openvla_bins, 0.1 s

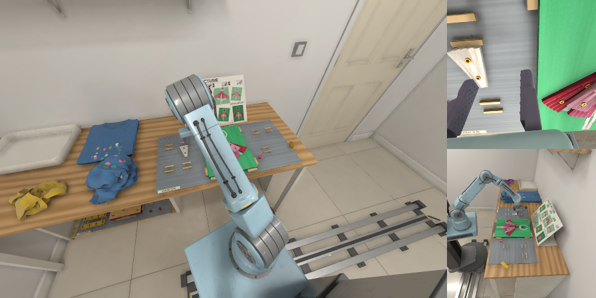R -150 -57 853, 1 62 79, 92 -31 24, 54. Base. Camera 666, 0 -68 -73

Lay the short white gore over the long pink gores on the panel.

114 129 130 130 131 133 192 128 128 128
